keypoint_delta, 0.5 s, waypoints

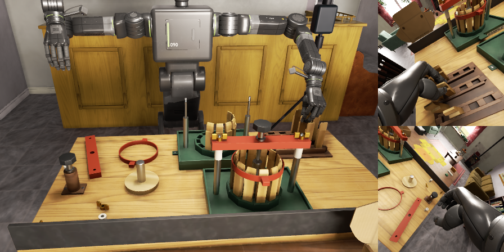R -436 297 1033, 0 100 0, 32 0 -95, 30, tips 15 24 124, 21 69 125, 4 69 125, -12 70 122, -28 72 109. L 488 547 1113, -20 98 -2, -7 0 100, 5, tips 14 -34 125, 24 -53 126, 6 -56 125, -10 -40 66, -21 -39 60. Base. Camera 674, 0 46 89, 100 0 0

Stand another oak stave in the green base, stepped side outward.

R500500500499500504502500496t500500500i500499500l500500500 L499486500500501496499501506t502483494i498508497m499507498r500500495l501499495 B500500500
